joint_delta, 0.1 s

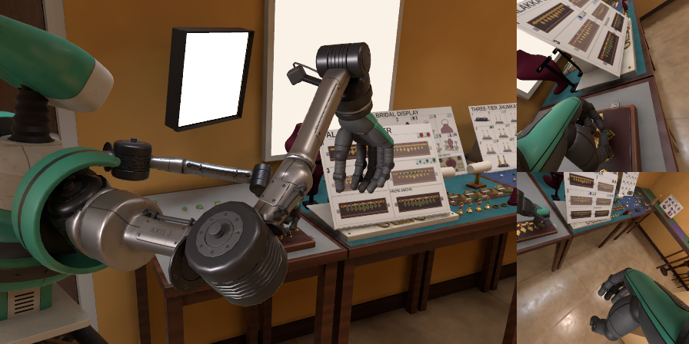R joints 126 85 -78 100 -88 102 -166, 419 -442 338, -19 0 -98, 98 0 -19, 36, tips 15 21 124, 21 72 125, 4 72 125, -12 73 122, -27 75 109. L joints 88 -8 -90 42 44 -65 70, 680 -82 35, 7 1 -100, -99 -14 -7, 0, tips 18 -36 106, 19 -56 108, 6 -43 74, -10 -40 66, -21 -39 59. Torso joints 220. Base. Camera -219 -862 600, 67 67 -31, 71 -70 2

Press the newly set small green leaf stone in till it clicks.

R500500500500500500500499t500500500i500501500l500500500 L497501499500498503501500t500497500i501504500m500500500r500500500l500500499 B500500500
